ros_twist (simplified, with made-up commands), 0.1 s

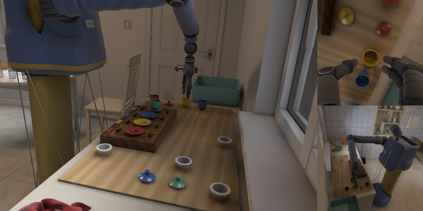R 688 117 107, 0 0 -100, -18 98 0, 67, tips 0 -45 176, 15 44 178, -15 44 178. Base. Camera 761 -1348 475, -16 94 -30, 98 18 4

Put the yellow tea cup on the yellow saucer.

twist: {linear: {x: -0.005, y: -0.001, z: -0.040}, angular: {x: 0.00, y: 0.00, z: 0.00}}
gripper: {position: 0.067}
thumb: {thumb_x: 0.000, thumb_y: 0.000, thumb_z: 0.000}
index: {index_x: 0.000, index_y: 0.000, index_z: 0.000}
middle: {middle_x: 0.000, middle_y: 0.000, middle_z: 0.000}
cmd_vel: {linear: {x: 0.000, y: 0.000}, angular: {z: 0.00}}
